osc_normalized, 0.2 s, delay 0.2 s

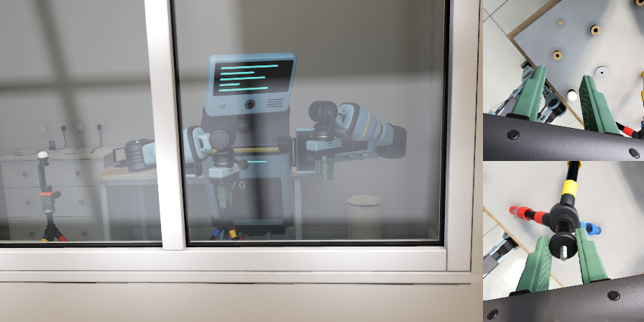R 474 -29 227, 0 0 -100, 92 -38 0, 26. L 432 286 295, 1 1 -100, 68 -74 0, 36. Base. Camera 2051 221 643, -98 -12 -17, -11 99 -4

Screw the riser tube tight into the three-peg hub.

[0.000, 0.000, -0.013, -0.001, -0.001, -0.326, 1.00, 0.000, 0.000, 0.000, 0.000, 0.000, 0.000, 0.34, 0.000, 0.000, 0.000]
